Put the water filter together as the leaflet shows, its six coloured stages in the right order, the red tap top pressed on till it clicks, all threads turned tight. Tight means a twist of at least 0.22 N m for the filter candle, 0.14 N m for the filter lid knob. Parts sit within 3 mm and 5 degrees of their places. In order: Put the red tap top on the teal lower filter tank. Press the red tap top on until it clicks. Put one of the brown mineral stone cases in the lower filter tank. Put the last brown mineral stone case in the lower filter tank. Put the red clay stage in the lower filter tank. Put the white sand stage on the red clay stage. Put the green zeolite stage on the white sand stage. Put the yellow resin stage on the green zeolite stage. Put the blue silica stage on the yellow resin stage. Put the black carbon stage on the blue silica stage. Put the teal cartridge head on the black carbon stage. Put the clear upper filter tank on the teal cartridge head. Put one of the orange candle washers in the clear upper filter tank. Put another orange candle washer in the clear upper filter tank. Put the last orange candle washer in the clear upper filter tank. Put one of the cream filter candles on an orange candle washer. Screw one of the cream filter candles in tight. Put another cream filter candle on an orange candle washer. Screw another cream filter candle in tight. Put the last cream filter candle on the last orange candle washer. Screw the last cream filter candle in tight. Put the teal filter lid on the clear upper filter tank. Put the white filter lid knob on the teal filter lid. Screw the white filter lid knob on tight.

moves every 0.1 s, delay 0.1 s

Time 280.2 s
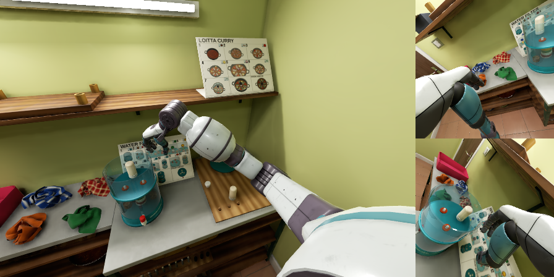C531 R447604399503598521411493545051t521522653i534593654m509593654e566609350 L356616281501600501555500417119t521513652i530370654m506370654e362596148 E467531

R546514505495528501500e529507490
R545514504495527502500
R545514503496527502500
R545514501496528503500
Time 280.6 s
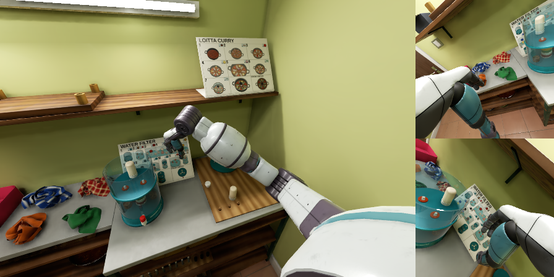C531 R467610400505599511437495578051t521522653i534593654m509593654e579612344 L356616281501600501555500417119t521513652i530370654m506370654e362596148 E467531

R544514499497528503500
R545515498497527503500
R546516497497527503500
R548517496498528503500
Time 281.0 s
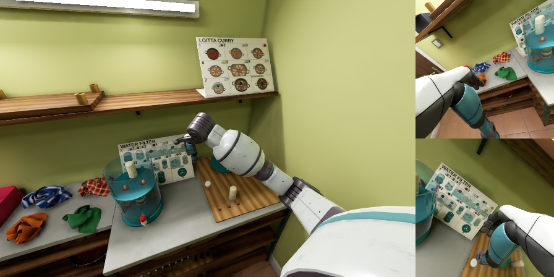C531 R487616400502600504475496597051t521522653i534593654m509593654e590617337 L356616281501600501555500417119t521513652i530370654m506370654e362596148 E467531

R549519494499528504500
R551521491499527504500
R553526489499527504500
R554532487500526503500e532512464
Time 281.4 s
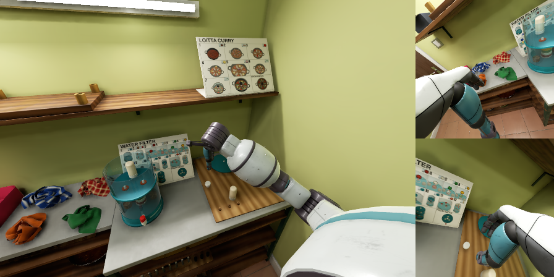C531 R509624397495600503516498599051t521522653i534593654m509593654e603622324 L356616281501600501555500417119t521513652i530370654m506370654e362596148 E467531

R552540486500523503500e533511460
R546544486500519502500e530512458
R535548489500514501500e522512461
R523547492500509500500e515510468
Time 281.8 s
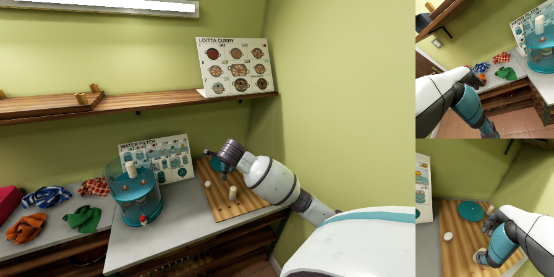C531 R530641392491599506547499588051t521522653i534593654m509593654e616628307 L356616281501600501555500417119t521513652i530370654m506370654e362596148 E467531

R512539495500505500500
R505527498
R502514500
hold
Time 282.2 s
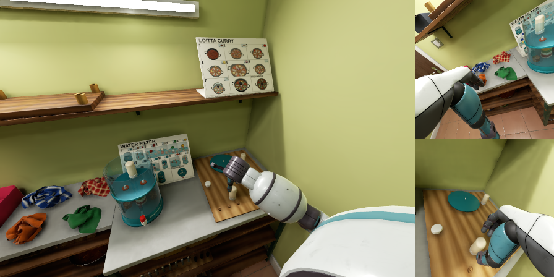C531 R534655390491599506552500585051t521522653i534593654m509593654e618630300 L356616281501600501555500417119t521513652i530370654m506370654e362596148 E467531

hold
hold
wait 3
R499499500
hold
